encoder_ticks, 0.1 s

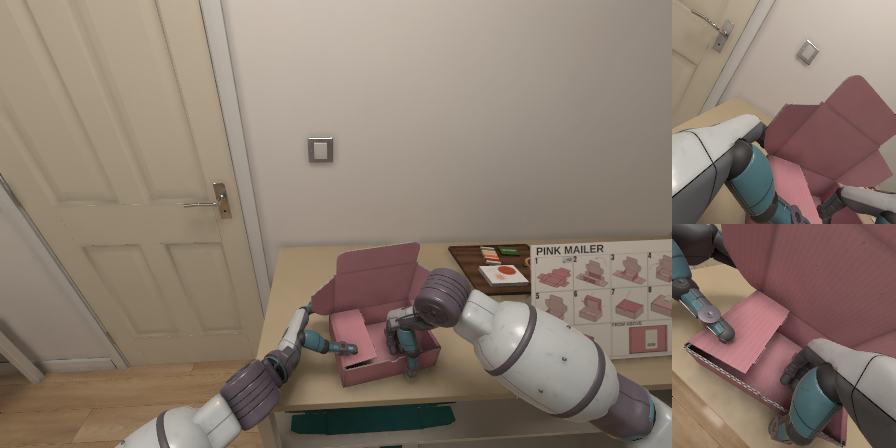R joints 49 49 -36 121 44 -89 41, 575 -227 833, -31 -2 -95, 95 11 -31, 55, tips 21 20 153, 30 96 154, 5 96 154. L joints 44 35 -51 117 1 -31 113, 642 -78 892, 22 -91 -36, -98 -22 -4, 119, tips 27 10 151, 30 -129 154, 6 -130 155. Torso joints 472. Base. Camera 207 -11 1456, 85 -11 -52, -13 -99 0
2602,2606,1634,3424,2548,1031,2511,55,21,20,153,30,96,154,5,96,154,2546,2442,1471,3377,2056,1691,3331,119,27,10,151,30,-129,154,6,-130,155,472,0,0,2048

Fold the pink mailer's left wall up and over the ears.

2607,2598,1624,3407,2549,1020,2505,65,21,20,153,31,116,154,5,96,155,2480,2395,1518,3385,1969,1625,3370,118,21,9,152,31,-128,154,5,-130,155,471,0,0,2048
